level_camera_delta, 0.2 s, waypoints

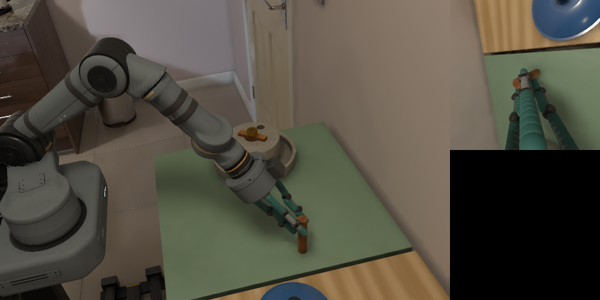R 86 727 657, 57 81 -14, -59 29 -75, 25. Camera 1593, -7 60 80, 99 11 0

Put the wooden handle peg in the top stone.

R500481502501500499475
